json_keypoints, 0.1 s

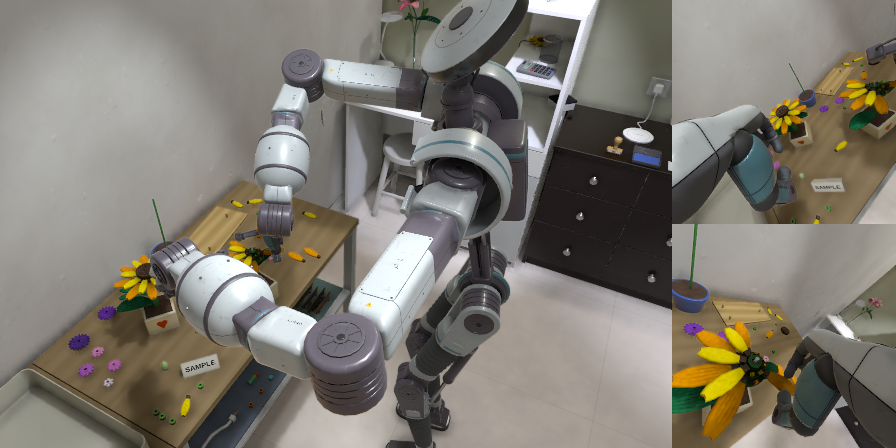R 501 97 190, -5 -5 -100, 44 -90 3, 12, tips 24 35 133, 26 79 136, 9 54 88. L 602 439 303, 0 0 -100, -87 49 0, 14, tips 24 -34 133, 26 -82 135, 9 -54 93. Base. Camera -27 1146 1271, 24 -73 -64, -95 -31 0
{"right": {"points": [507.0, 103.4, 309.9, 493.9, 111.0, 189.8, 508.0, 82.5, 190.6], "thumb": [24.0, 34.8, 133.5], "index": [26.1, 79.4, 135.7], "middle": [8.8, 54.4, 87.8]}, "left": {"points": [601.8, 438.8, 422.8, 586.9, 447.5, 302.8, 616.5, 430.8, 302.7], "thumb": [24.5, -33.9, 133.0], "index": [25.7, -82.4, 135.0], "middle": [8.8, -54.3, 93.0]}, "base": [0.0, 0.0, 0.000]}

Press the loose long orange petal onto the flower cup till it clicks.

{"right": {"points": [507.0, 103.4, 309.8, 492.4, 114.0, 189.7, 509.4, 79.6, 190.7], "thumb": [24.0, 30.2, 133.5], "index": [25.1, 84.4, 135.7], "middle": [8.7, 54.4, 88.6]}, "left": {"thumb": [24.5, -33.8, 133.0], "index": [25.6, -82.2, 134.9], "middle": [8.8, -54.3, 93.2]}}
